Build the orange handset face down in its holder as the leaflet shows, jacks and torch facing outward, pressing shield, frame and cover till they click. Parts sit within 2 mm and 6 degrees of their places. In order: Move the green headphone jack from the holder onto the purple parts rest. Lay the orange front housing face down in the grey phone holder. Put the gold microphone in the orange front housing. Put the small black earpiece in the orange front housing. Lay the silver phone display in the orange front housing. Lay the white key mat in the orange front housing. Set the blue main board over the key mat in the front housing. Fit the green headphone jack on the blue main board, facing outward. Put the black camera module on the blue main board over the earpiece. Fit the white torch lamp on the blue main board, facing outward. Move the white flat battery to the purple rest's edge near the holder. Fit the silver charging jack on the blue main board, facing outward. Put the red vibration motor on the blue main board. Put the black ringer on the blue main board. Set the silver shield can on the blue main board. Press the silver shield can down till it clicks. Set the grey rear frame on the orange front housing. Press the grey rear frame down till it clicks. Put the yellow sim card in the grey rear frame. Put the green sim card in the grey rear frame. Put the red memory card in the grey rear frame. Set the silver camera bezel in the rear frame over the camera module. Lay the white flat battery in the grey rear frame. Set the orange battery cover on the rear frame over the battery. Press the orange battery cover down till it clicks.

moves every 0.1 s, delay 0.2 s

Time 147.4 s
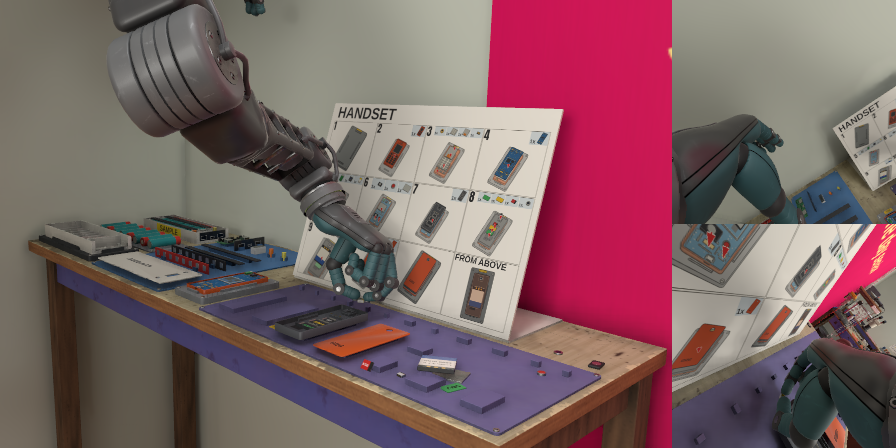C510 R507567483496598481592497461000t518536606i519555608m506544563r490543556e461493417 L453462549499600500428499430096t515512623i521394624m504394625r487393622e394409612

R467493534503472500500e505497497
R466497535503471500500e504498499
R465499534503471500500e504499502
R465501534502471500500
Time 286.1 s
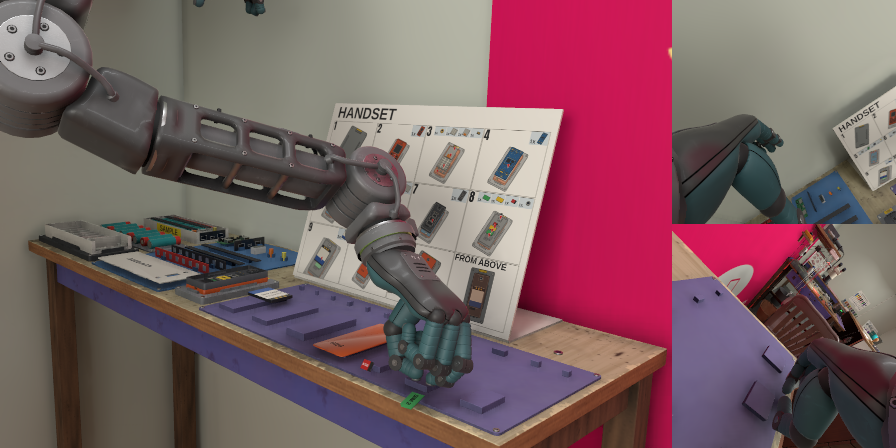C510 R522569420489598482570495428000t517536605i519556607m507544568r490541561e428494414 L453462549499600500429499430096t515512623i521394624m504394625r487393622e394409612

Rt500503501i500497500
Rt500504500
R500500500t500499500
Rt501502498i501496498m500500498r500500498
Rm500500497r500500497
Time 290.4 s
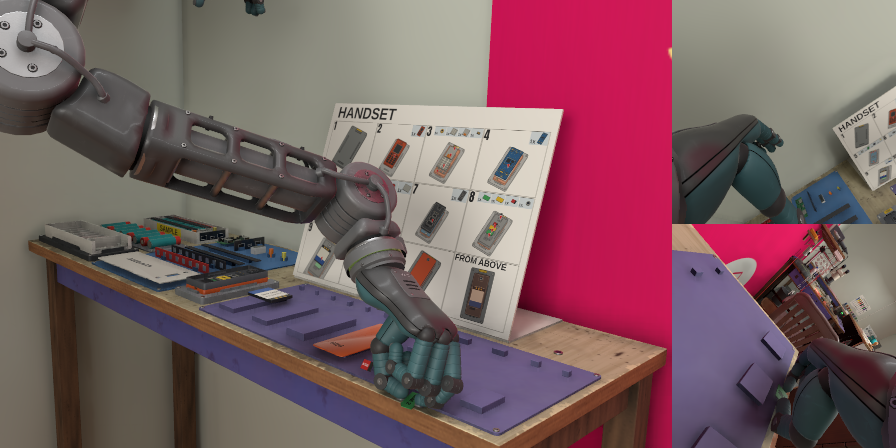C510 R518573416486597478572495431002t518534606i518559608m506543570r490540562e427493413 L453462549499600500428499430096t515512623i521394624m504394625r487393622e394409612

Rr500501500
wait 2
R500499500
hold
R500499500
R500499500
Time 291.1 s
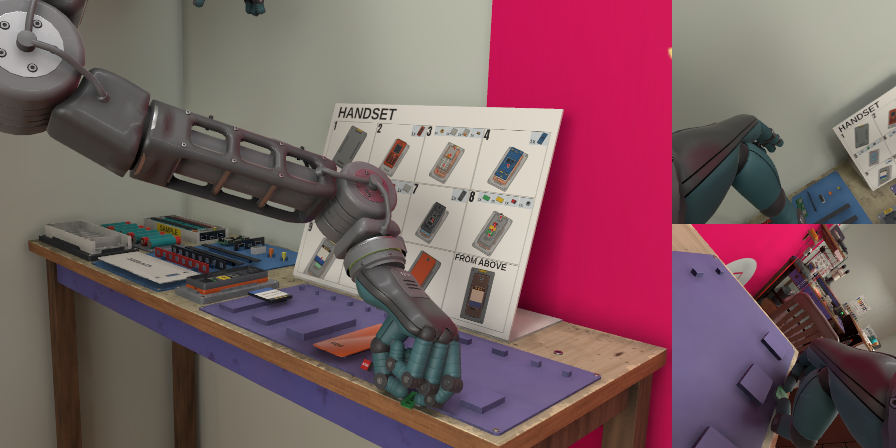C510 R518573416486597478572495431003t518534606i518559608m506544567r490541560e427493413 L453462549499600500428499430096t515512623i521394624m504394625r487393622e394409612

R500498500
R500498500
hold
hold
hold
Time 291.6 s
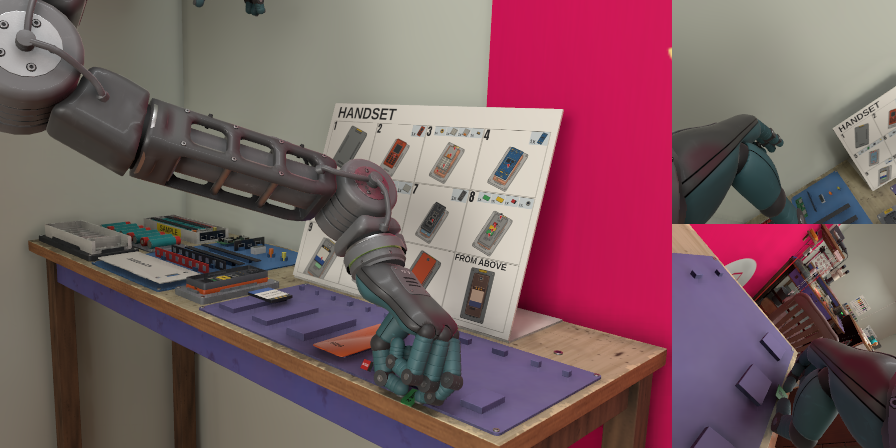C510 R518572416486597478572495431003t518534606i518559608m506544567r490541560e427493413 L453462549499600500428499430096t515512623i521394624m504394625r487393622e394409612

R502497502
R504493507500499500500
R502488523500494500500e501499498
R497487539500489500500e498498498
R489489547501485501500e492497498
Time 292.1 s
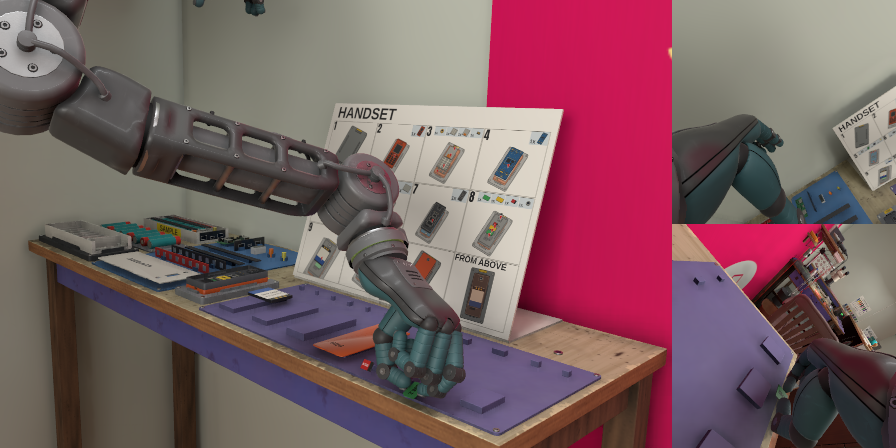C510 R519570418486597478573495432003t518534606i518559608m506544567r490541560e427493413 L453462549499600500428499430096t515512623i521394624m504394625r487393622e394409612

R483492547502483501500e489496497
R478495545501482501500e487494495
R476496543501482500500e488494495
R475497543501481500500e490494495
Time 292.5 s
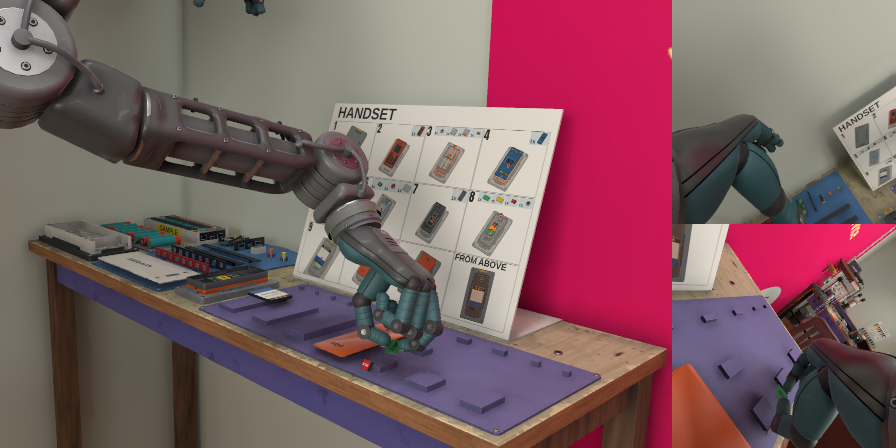C510 R514566437490597477586496449003t518534606i518559608m506544567r490541560e424492412 L453462549499600500428499430096t515512623i521394624m504394625r487393622e394409612

R474497541501481501500e492495495
R474497540500482501500e494495496
R474498540500482501500e496496497
R473499540500482501500e498497497
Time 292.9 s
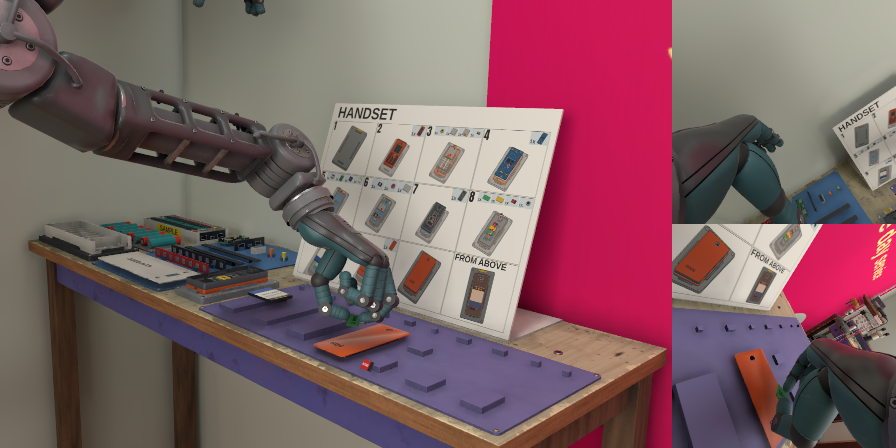C510 R503564454496597475597497474003t518534606i518559608m506544567r490541560e420490410 L453462549499600500428499430096t515512623i521394624m504394625r487393622e394409612

R472499539500482501500
R471498538499482501500
R471499538499482502500
R471499538499482502500
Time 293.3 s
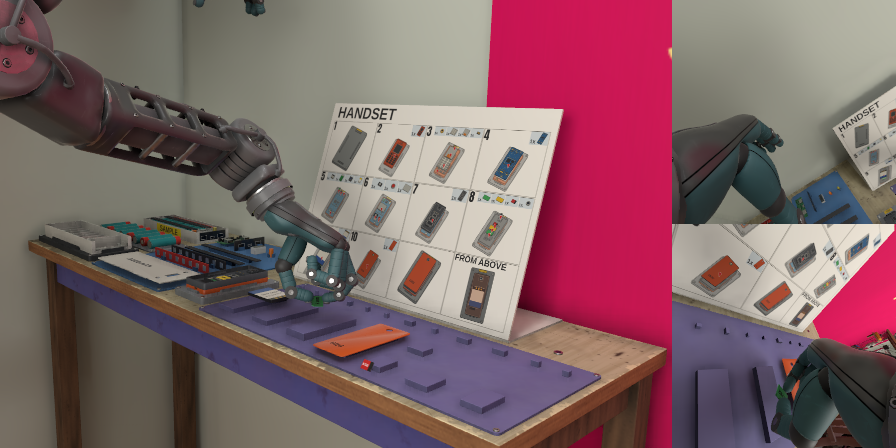C510 R492564470502597474600498500003t518534606i518559608m506544567r490541560e419489409 L453462549499600500428499430096t515512623i521394624m504394625r487393622e394409612

R471499538499482501500t500501500i500498500m500500501e504504503
R469499537498482501500t499503501i500497501m500499507r500499506e505505504
R469500536498481502500i500496501
R468501535498482502500t500503501i501496501m500500505
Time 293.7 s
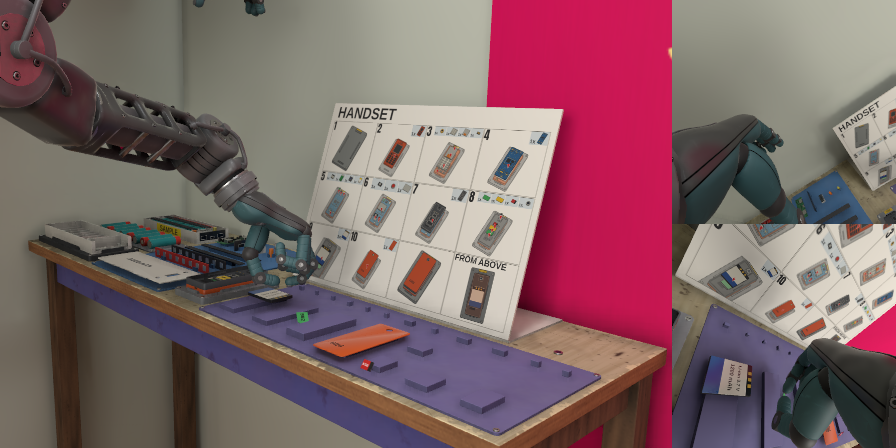C510 R480563486508596473597499526000t518536605i519557607m506544568r490541561e419490410 L453462549499600500428499430096t515512623i521394624m504394625r487393622e394409612

R467501534498482502500t500502501i500496500
R468502530497484501500t500503501i500497500
R480502517498490501500t500504500
Rt500501499i500498499
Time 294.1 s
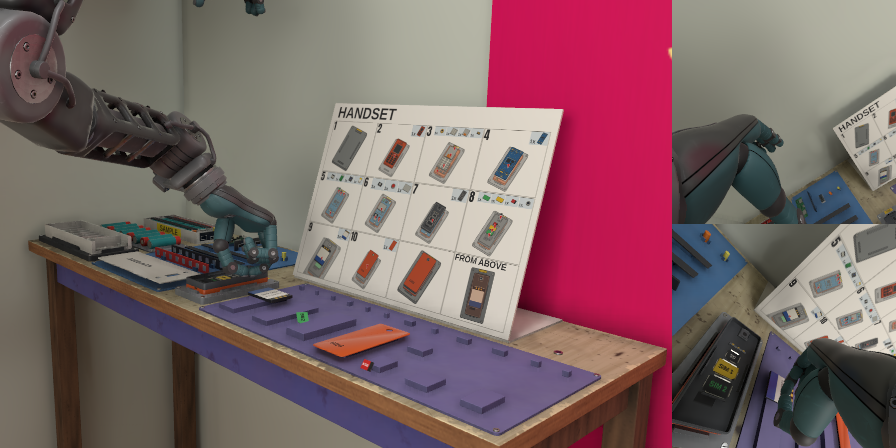C510 R466563500513595472587503550000t517539607i519553608m506543574r490540566e420492414 L453462549499600500428499430096t515512623i521394624m504394625r487393622e394409612

Rt501502498i501496498m500500498r500500498
R502500498500500500500r500500497
R510497489502497500500t500499499i500500498r500500498
R523493476504494501500t500493502i499508500m500500501r500500501
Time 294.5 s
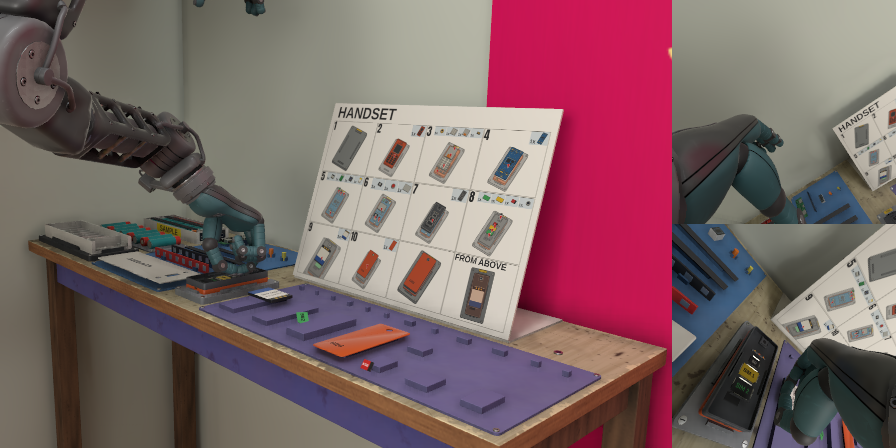C510 R463563503514595471584504555000t517540606i519552608m506543573r490540565e419493415 L453462549499600500428499430096t515512623i521394624m504394625r487393622e394409612

R535496463506491501500t500489500i498513500m500500502r500500502
R540501459507490500500t500490501i498512501
R541507458507489500500i499507500e543463457
R540510459507489500500t500498500e542463464
